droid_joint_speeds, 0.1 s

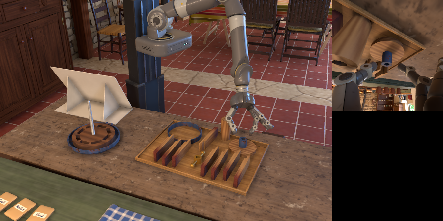R joints -25 63 -29 100 118 -6 -145, 700 -98 97, 39 -42 -82, 73 69 0, 54, tips 0 -40 176, 30 124 158, 0 37 178, -30 124 158. Torso joints 933. Base. Camera 1410 -1296 957, -62 61 -49, 71 71 -2

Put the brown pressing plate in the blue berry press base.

[0.08, 0.15, 0.00, -0.15, -0.05, 0.04, 0.03, 0.69, 0.000, 0.035, 0.000, 0.000, 0.000, 0.000, 0.000, -0.063, -0.011, 0.000, 0.000, 0.000, 0.000, 0.000, 0.000, 0.00]
